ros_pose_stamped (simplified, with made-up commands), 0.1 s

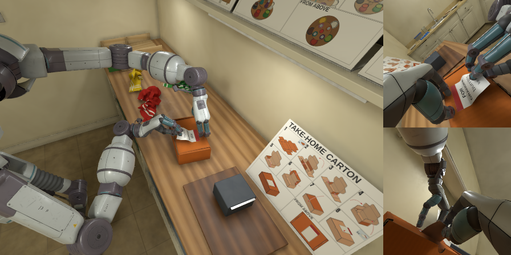R 700 -15 976, 85 -34 -40, 37 -15 92, 0, tips 22 47 153, 30 64 154, 5 65 155. L 809 -12 957, 9 -1 -100, -2 100 -1, 27, tips 22 -32 153, 30 -80 155, 6 -80 154. Base. Camera 594 -669 1659, 18 69 -70, 97 -23 2
right_pose: {position: {x: 0.6997, y: -0.0153, z: 0.9757}, orientation: {x: 0.693, y: 0.469, z: 0.307, w: 0.452}}
right_gripper: {position: 0.0000}
right_thumb: {thumb_x: 0.0217, thumb_y: 0.0474, thumb_z: 0.1531}
right_index: {index_x: 0.0300, index_y: 0.0639, index_z: 0.1542}
right_middle: {middle_x: 0.0053, middle_y: 0.0652, middle_z: 0.1545}
left_pose: {position: {x: 0.8091, y: -0.0121, z: 0.9566}, orientation: {x: -0.012, y: 0.999, z: -0.005, w: 0.046}}
left_gripper: {position: 0.0275}
left_thumb: {thumb_x: 0.0217, thumb_y: -0.0322, thumb_z: 0.1533}
left_index: {index_x: 0.0298, index_y: -0.0804, index_z: 0.1549}
left_middle: {middle_x: 0.0059, middle_y: -0.0798, middle_z: 0.1543}
base: {forward: 0.0000, left: 0.0000, turn_left: 0.000}

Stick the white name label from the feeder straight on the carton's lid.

right_pose: {position: {x: 0.7033, y: -0.0154, z: 0.9777}, orientation: {x: 0.694, y: 0.470, z: 0.307, w: 0.452}}
right_thumb: {thumb_x: 0.0227, thumb_y: 0.0589, thumb_z: 0.1494}
right_index: {index_x: 0.0297, index_y: 0.0579, index_z: 0.1514}
right_middle: {middle_x: 0.0061, middle_y: 0.0607, middle_z: 0.1522}
left_pose: {position: {x: 0.8093, y: -0.0112, z: 0.9499}, orientation: {x: -0.013, y: 0.999, z: -0.002, w: 0.046}}
left_gripper: {position: 0.0314}
left_thumb: {thumb_x: 0.0216, thumb_y: -0.0312, thumb_z: 0.1534}
left_index: {index_x: 0.0300, index_y: -0.0848, index_z: 0.1556}
base: {forward: -0.0001, left: 0.0001, turn_left: 0.000}
